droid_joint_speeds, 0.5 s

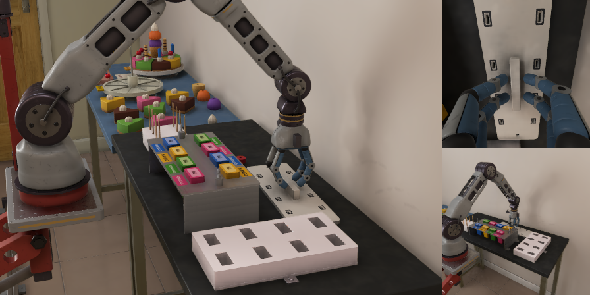R joints 9 40 99 0 41 -5, 854 -87 35, 0 0 -100, 100 -6 0, 25, tips 18 -21 146, 18 20 146, -18 20 146, -18 -20 146. Torso joints 413. Camera 222 -1509 698, 28 89 -35, 95 -31 -1

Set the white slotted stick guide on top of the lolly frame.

[0.00, 0.04, 0.00, 0.00, -0.04, 0.00, 0.79, 0.000, 0.004, 0.000, 0.000, -0.004, 0.000, 0.000, -0.004, 0.000, 0.000, 0.004, 0.000, 0.000]
